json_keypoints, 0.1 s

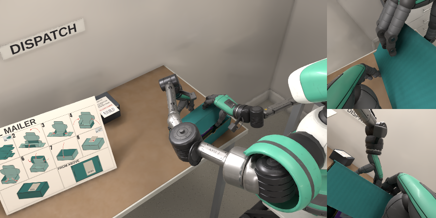R 476 -48 124, 57 9 -82, 82 2 58, 70, tips 14 -13 122, 21 71 125, 4 71 126, -12 72 122, -28 74 109. L 566 5 73, -9 15 -98, -16 97 16, 95, tips 15 8 123, 21 -98 127, 4 -107 126, -12 -107 122, -28 -103 103. Base. Camera -189 781 1137, 54 -48 -69, -65 -76 1
{"right": {"points": [407.3, -58.3, 222.3, 439.4, -49.1, 98.7, 512.6, -47.0, 150.3], "thumb": [14.4, -13.4, 122.1], "index": [21.1, 71.3, 125.3], "middle": [3.7, 71.1, 125.5], "ring": [-12.4, 72.2, 122.0], "little": [-27.8, 74.1, 109.2]}, "left": {"points": [577.7, -12.7, 191.2, 557.0, 61.0, 82.2, 576.0, -51.4, 63.8], "thumb": [15.4, 8.3, 122.8], "index": [20.7, -97.7, 126.6], "middle": [4.4, -106.6, 125.5], "ring": [-12.3, -107.1, 121.5], "little": [-28.0, -103.1, 103.0]}, "base": [0.0, 0.0, 0.000]}

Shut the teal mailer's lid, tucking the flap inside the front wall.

{"right": {"points": [415.4, -58.5, 223.5, 438.3, -48.7, 98.2, 513.3, -44.7, 142.6], "thumb": [15.0, -10.9, 122.9], "index": [21.2, 71.4, 125.1], "middle": [3.6, 71.0, 125.6], "ring": [-12.3, 72.7, 122.2], "little": [-27.7, 73.7, 109.2]}, "left": {"points": [577.5, -12.7, 190.9, 556.9, 60.5, 81.8, 575.6, -51.1, 63.5], "thumb": [16.0, 8.4, 123.0], "index": [21.6, -97.7, 126.6], "middle": [4.4, -106.8, 125.5], "little": [-28.2, -104.8, 102.8]}, "base": [0.1, 0.0, 0.000]}
